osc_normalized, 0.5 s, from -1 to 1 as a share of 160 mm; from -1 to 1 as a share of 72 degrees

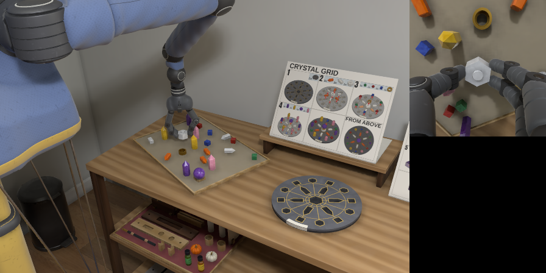R 729 36 67, 0 -1 -100, -68 73 0, 34, tips 0 -29 176, 15 27 178, -15 28 178. Base. Camera -411 -1238 981, 62 62 -48, 68 -73 -7

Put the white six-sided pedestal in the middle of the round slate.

[-0.059, -0.488, 0.459, -0.006, -0.006, -0.117, 0.75, 0.000, 0.000, 0.000, 0.000, 0.000, 0.000, 0.000, 0.000, 0.000, 0.000, 0.000, 0.000]
